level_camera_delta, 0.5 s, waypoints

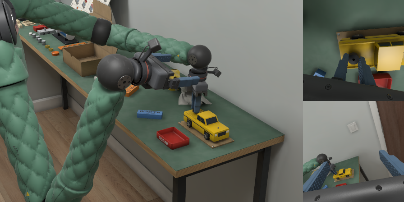R 76 493 1229, 77 20 61, 57 21 -79, 110. L 170 858 1741, -3 100 1, 22 1 -98, 23. Base. Camera 935, 0 43 90, 100 0 0

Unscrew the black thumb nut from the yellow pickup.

R500500500500500500500 L507496500500436496490 B500500500
